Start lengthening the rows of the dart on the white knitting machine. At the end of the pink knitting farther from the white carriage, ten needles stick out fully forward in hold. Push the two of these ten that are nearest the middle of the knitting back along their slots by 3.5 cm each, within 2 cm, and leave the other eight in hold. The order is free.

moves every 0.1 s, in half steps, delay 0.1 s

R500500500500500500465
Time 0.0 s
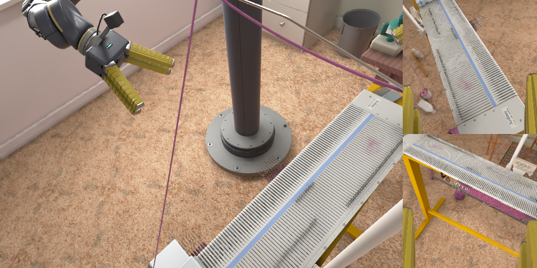C553 R459601362574557464459495409110e365589450 L604609373432561460462518591110e684566473

R512504497
R528510490502502501500
R551520481507504502500
R574532474509506502500
R587538470509508504500
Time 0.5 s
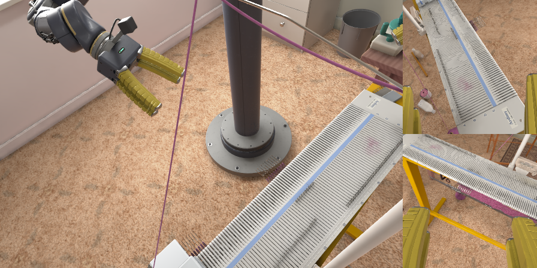C553 R470606358572559465457499410076e372595441 L604609373432561460462518591110e684566473

R589538470510510505500
R589538470510510505500
R589540468508510506500
R588540466508510506500
R586542467508510506500
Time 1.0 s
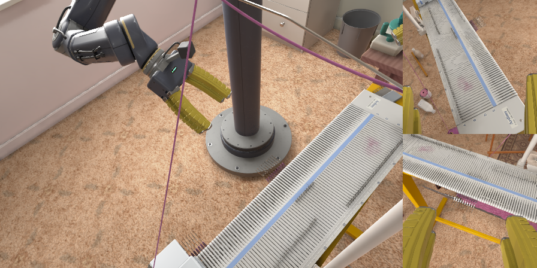C553 R495617349566566464449504414075e392605423 L604609373432561460462518591110e684566473

R584542467507512508500
R584544465507514508500e589526453
R582548466507514508500e592526459
R581550464505514511500
R578552461505516511500
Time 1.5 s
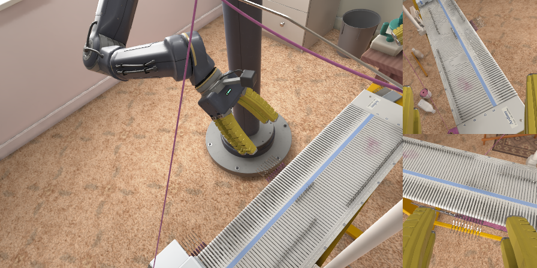C553 R518630340556573462439506421075e417611410 L604609373432561460462518591110e684566473

R574554460505518511500e586498460
R562554463503518512500e568478455
R550550465501518512500e554468455
R531540472501514510500e539472468
R518526482500510506500e525482480
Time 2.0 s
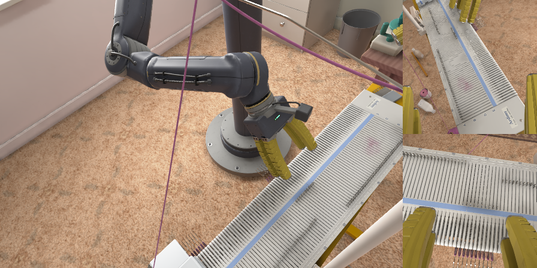C553 R534643330542580457427501431075e435606399 L604609373432561460462518591110e684566473

R506514492e512490490
hold
R500502500500500500500
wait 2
R501506498
R503516495e503498497
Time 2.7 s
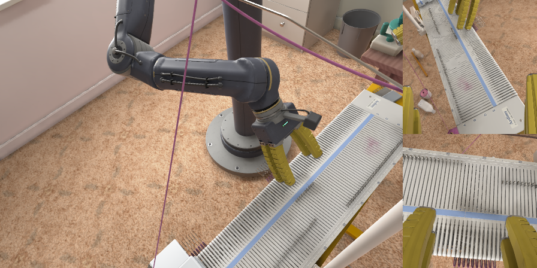C553 R535645329540580456426500433075e437605398 L604609373432561460462518591110e684566473

R507528494e505494494
R508534491e512498497
R511534486500502500500
R513530486e520502498
R514520485e518492491
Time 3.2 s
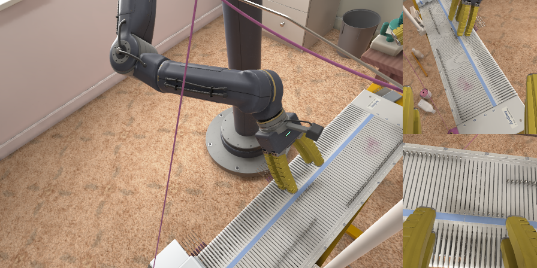C553 R537653326539580456425500434075e441605397 L604609373432561460462518591110e684566473

R514512483e518488489
R512506484e518490491
R512504484
R514500483
R516498483
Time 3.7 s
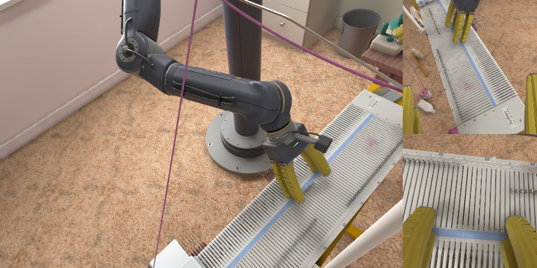C553 R541656322539581456425500434075e446603395 L604609373432561460462518591110e684566473

R514498483
R516500483
R516500483
R516500483
R514500485
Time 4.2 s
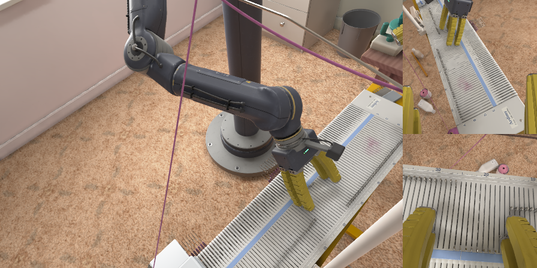C553 R545656317539581456425500434076e452601393 L604609373432561460462518591110e684566473

R511500488
R506500492
hold
hold
R500498500
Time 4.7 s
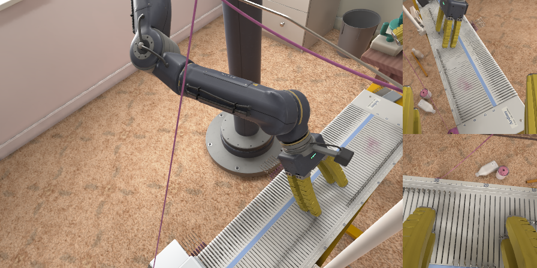C553 R547656315539580455425500434076e455601392 L604609373432561460462518591110e684566473

R495486506
R491470511500500500534
R481452520
R473438529
R466430539
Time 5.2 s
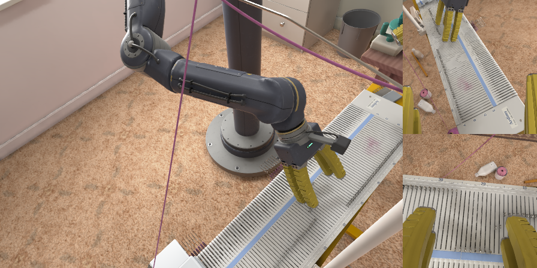C553 R544646319539580455425500434081e447597391 L604609373432561460462518591110e684566473

R461428545
R458432548
R458438550
R467454539
R478474525
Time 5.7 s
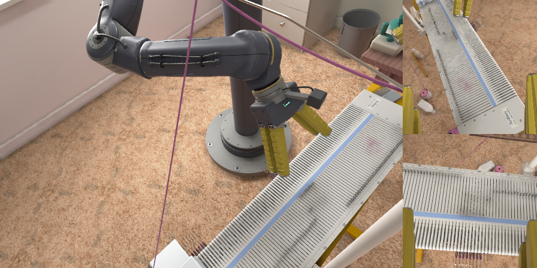C553 R533629331539580455425500434110e430590390 L604609373432561460462518591110e684566473

R491488511
R497496503
hold
hold
hold
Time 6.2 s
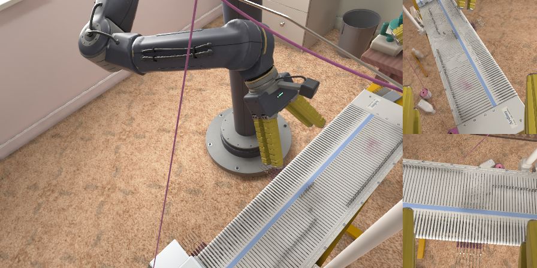C553 R532627333539580455425500434110e428589391 L604609373432561460462518591110e684566473

hold
hold
hold
hold
hold
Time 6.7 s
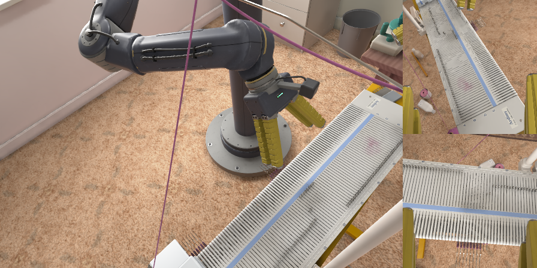C553 R532627333539580455425500434110e428589391 L604609373432561460462518591110e684566473

done
